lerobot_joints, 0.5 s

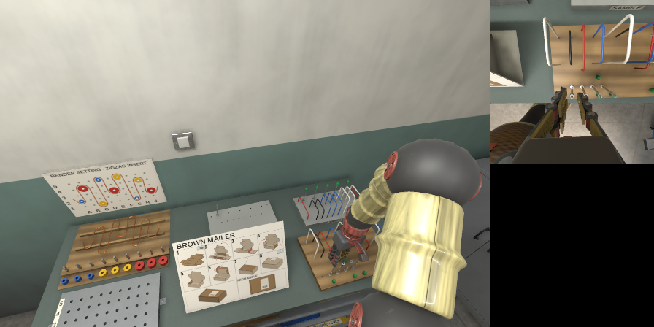R joints 40 12 40 104 0 24 -40, 383 -290 1012, 0 0 -100, 0 -100 0, 22. Torso joints 399. Base. Camera 58 166 1898, 72 -19 -67, -25 -97 0
{"j1.pos": 39.6, "j2.pos": 12.1, "j3.pos": 40.2, "j4.pos": 104.0, "j5.pos": 0.1, "j6.pos": 23.7, "j7.pos": -39.9, "grip.pos": 17, "t1.pos": 398.7, "forward.pos": 0.0, "left.pos": 0.0, "turn_left.pos": 0.0}

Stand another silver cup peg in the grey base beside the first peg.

{"j1.pos": 39.6, "j2.pos": 14.2, "j3.pos": 41.4, "j4.pos": 103.0, "j5.pos": 0.1, "j6.pos": 21.4, "j7.pos": -40.0, "grip.pos": 17, "t1.pos": 398.7, "forward.pos": 0.1, "left.pos": -0.1, "turn_left.pos": 0.0}
